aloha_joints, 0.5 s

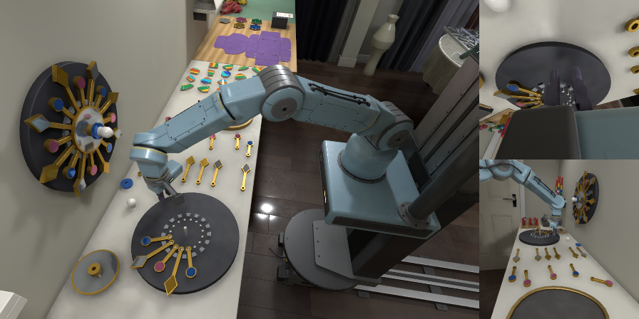R joints -25 62 -6 60 -12 68 24, 683 250 865, 0 0 -100, -41 -91 0, 17. Torso joints 524. Base. Camera 435 662 1514, 5 -68 -73, -99 -14 6
[-0.428, 1.079, -0.107, 1.048, -0.213, 1.195, 0.410, 0.23, 0.524, 0.000, 0.000, 0.000]

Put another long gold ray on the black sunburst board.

[-0.315, 1.161, -0.289, 0.902, -0.063, 1.307, 0.922, 0.23, 0.524, 0.000, 0.000, 0.000]
